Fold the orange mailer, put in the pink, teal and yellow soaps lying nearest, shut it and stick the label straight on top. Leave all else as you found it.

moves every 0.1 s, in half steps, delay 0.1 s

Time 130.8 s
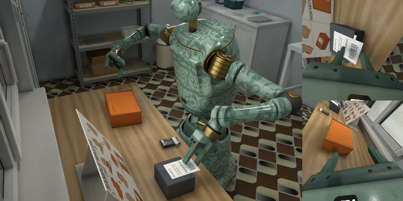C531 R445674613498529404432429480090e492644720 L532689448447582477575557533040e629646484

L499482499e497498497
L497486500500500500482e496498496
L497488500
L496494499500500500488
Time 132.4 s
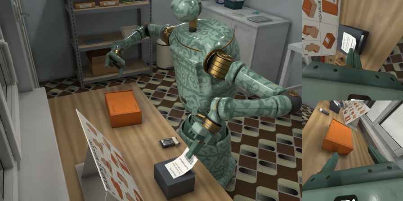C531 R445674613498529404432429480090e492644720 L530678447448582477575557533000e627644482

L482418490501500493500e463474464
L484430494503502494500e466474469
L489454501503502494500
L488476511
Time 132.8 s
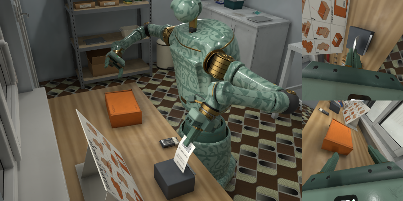C531 R445674613498529404432429480090e492644720 L527664446450584478577554533000e621640477

L484490521501502499500
L479494532
L474494541500502500500
L469496550500502500500
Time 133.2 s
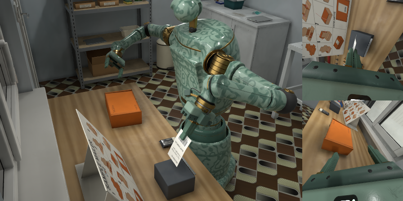C531 R445674613498529404432429480090e492644720 L523661450452585480579553533000e618638474

L463496559500504500500
L460498566
L456498573503504500500
L450496579503504500500
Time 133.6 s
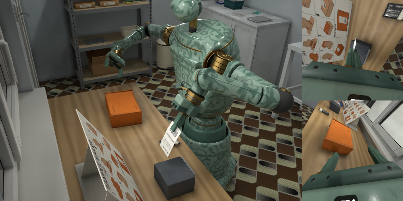C531 R445674613498529404432429480090e492644720 L514660465451585481579552531000e609634469

L445496582500504500500
L436496583500506500500
L428496583e399460474
Re501506499 L424498590500504500500e386454483
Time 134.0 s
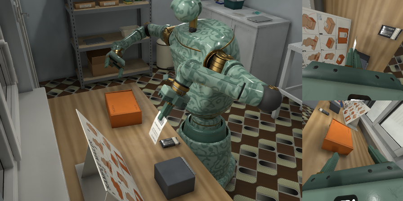C531 R445674613498529404432429480090e492643720 L503659480451586482581552529000e597629465

L429498600499504501500e378452492
L436498610499506501500
L442496615
L448496615501504501500
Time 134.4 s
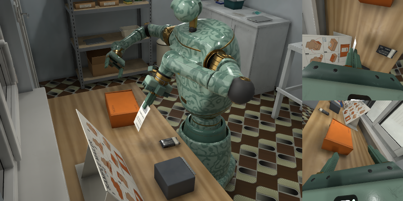C531 R445674613498529404432429480090e492644720 L486659505451585483581552526000e562617465

L448498615501506501500
L442498612
L438498608500504503500
L436498607500504503500
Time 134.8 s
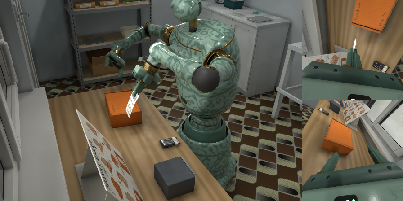C531 R445674613498529404432429480090e492644720 L476659527450585485582552524000e541612473

L439498604
L440498602500504503500
L442502601
L442514604499502507500
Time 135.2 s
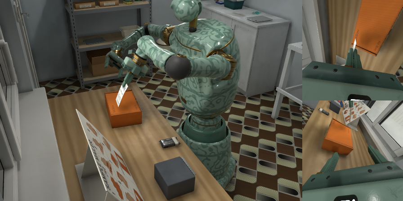C531 R445674613498529404432429480090e492644720 L462659553449585485582553522000e516609496

L447526598498502511500
L466520561
hold
L500498497500500503500
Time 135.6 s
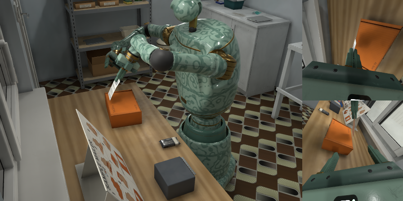C531 R445674613498529404432429480090e492644720 L453664570445582485580557521000e507611509

hold
L500498500
hold
hold
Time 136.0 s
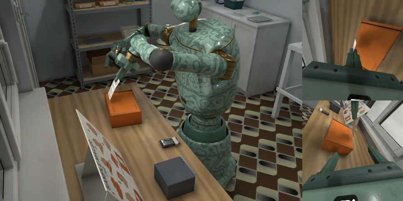C531 R445674613498529404432429480090e492644720 L453664569445582485579557521000e507611509

hold
L501498499
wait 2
L500498500
hold
L501504501
L499514504
L497520506
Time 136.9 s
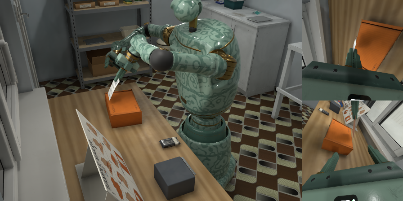C531 R445674613498529404432429480090e492644720 L453664569445582485579557521000e507611509

L497520503501500501500
L506518503
L519518503
L529518507
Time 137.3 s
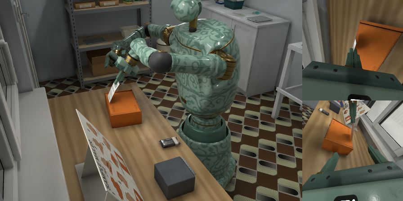C531 R445674613498529404432429480090e492644720 L453668570444582485579558521000e506613509

L534522509
L534530509
L534536509
L530540508e495504509
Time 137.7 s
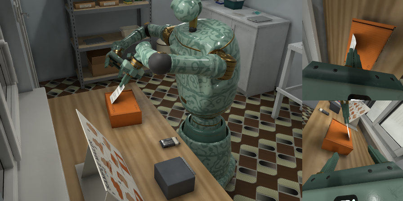C531 R445674613498529404432429480090e492644720 L459673571444581485579558521000e506615510

L522542506500500497500e495502512
L514540505e495504509
L509534502e495502512
L504524501e497496506
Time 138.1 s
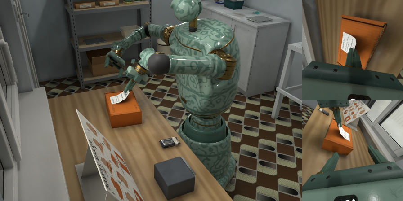C531 R445674613498529404432429480090e492644720 L464683573445582485579557521000e504616512

hold
hold
hold
L500498500501500501520
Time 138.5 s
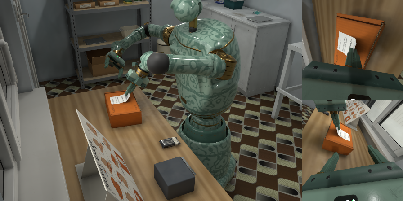C531 R445674613498529404432429480090e492644720 L464686573445582485579557521000e504616513

hold
L503500500500500500500
hold
L511500502
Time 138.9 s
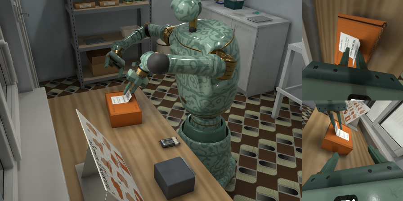C531 R445674613498529404432429480090e492644720 L465686573445582486579557521020e504616513

L524498506
L539498511
L547498513
L540490512502500491500
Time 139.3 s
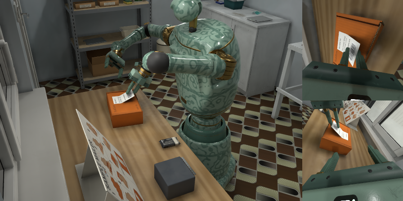C531 R445674613498529404432429480090e492644720 L471686574445582486579557521020e504615514

L525474509505500480500
L511472502505500480500
L506484500
hold
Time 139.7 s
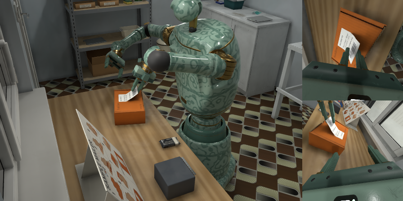C531 R445674613498529404432429480090e492644720 L475682576453588488585548523020e505613513

hold
hold
hold
hold
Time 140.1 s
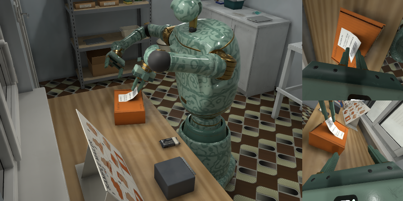C531 R445674613498529404432429480090e492644720 L475681576454588488585548523020e505613512

L500500503
hold
hold
hold
hold
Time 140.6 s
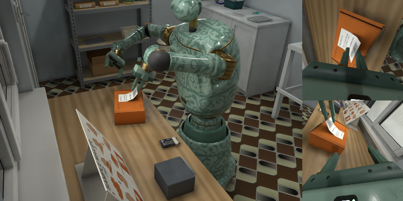C531 R445674613498529404432429480090e492644720 L475681576454588488585548523020e505613513

L510500501
L520502502
L523502502
L524500503
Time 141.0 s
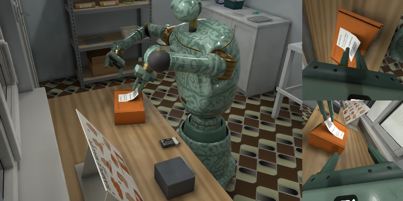C531 R445674613498529404432429480090e492644720 L478682576454588488585548523020e505613513

L526498504
L524496503
L516496501
hold
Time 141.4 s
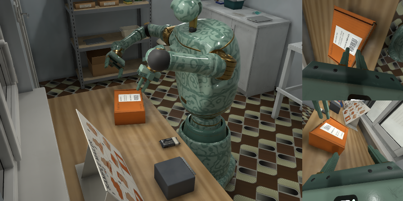C531 R445674613498529404432429480090e492644720 L482681577454588488585548523020e505612514

hold
hold
L474496499504512474489
L446496494507524450480
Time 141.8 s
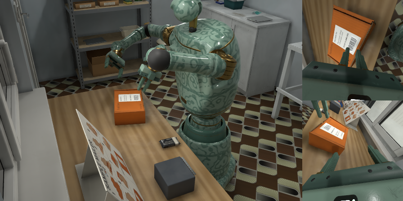C531 R445674613498529404432429480090e492644720 L483681577456589488586546522020e505612514

L424510488512520438500
L422528489512510441500
L449536494508504464500
L483536498
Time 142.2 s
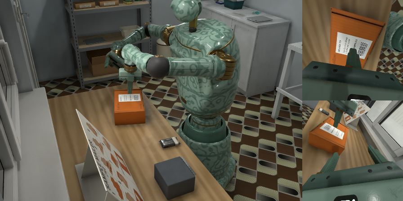C531 R445674613498529404432429480090e492644720 L467685575496600499599504513000e504619511

L500528500
L503522500
L500514500
L500508500
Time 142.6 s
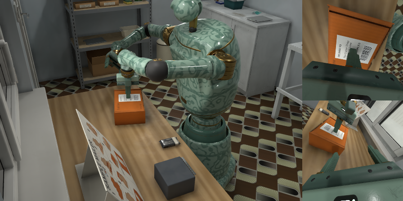C531 R445674613498529404432429480090e492644720 L467691575498600500599502512000e503624512

L500508500
hold
L500496500
L500484500
L500478500
